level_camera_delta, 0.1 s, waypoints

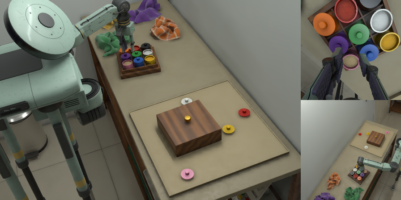R -248 1157 1759, 0 100 0, 94 0 -35, 33. Base. Camera 1290, -8 65 75, 99 12 0

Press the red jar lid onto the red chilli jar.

R521494482500501500500 B500500500
